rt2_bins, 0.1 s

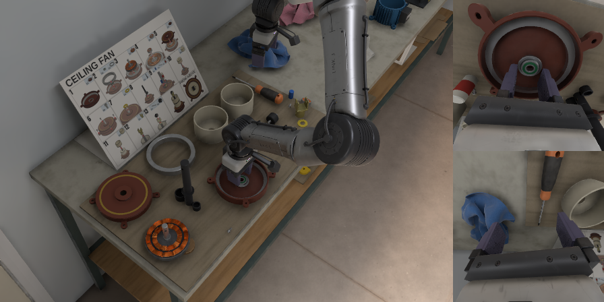R 60 -56 137, 0 0 -100, 67 74 0, 94. L 262 309 42, 0 0 -100, 83 56 0, 39. Base. Camera 525 1046 1105, -18 -60 -78, -96 29 0

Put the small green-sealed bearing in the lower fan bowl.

0 128 128 128 128 128 128 0 136 121 133 128 128 128 148 128 128 128
